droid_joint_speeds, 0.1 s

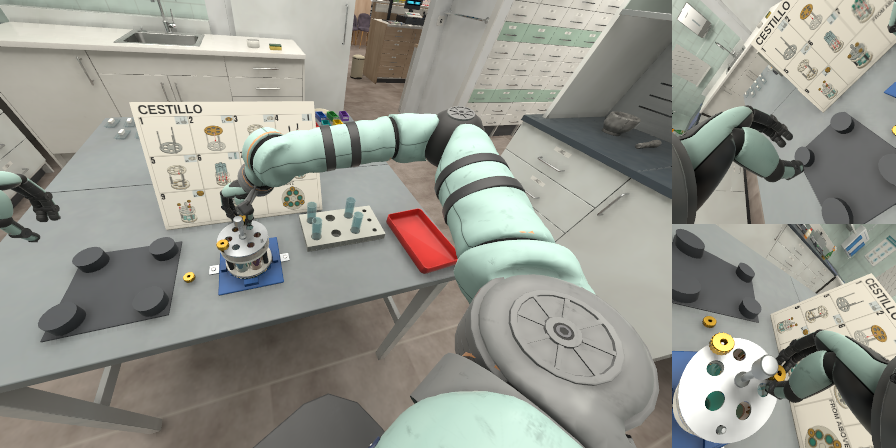R joints 92 66 -81 111 84 -63 68, 540 -138 114, -1 0 -100, 91 41 -1, 21, tips 13 23 105, 20 57 105, 6 56 105. L joints 118 62 -102 98 103 -56 61, 587 134 202, 0 0 -100, -94 34 0, 29, tips 12 -19 104, 20 -61 105, 5 -61 105. Torso joints 220. Base. Camera 142 -52 495, 52 -47 -71, -60 -79 9

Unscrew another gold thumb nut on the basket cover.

[0.06, -0.03, -0.08, 0.05, -0.03, -0.19, 0.50, 0.73, 0.000, 0.000, 0.000, 0.000, 0.000, 0.000, 0.000, 0.000, 0.000, 0.01, -0.01, 0.00, 0.00, 0.00, -0.01, 0.02, 0.63, 0.000, 0.000, 0.000, 0.000, 0.000, 0.000, 0.000, 0.000, 0.000, -0.001, 0.000, 0.000, 0.00]
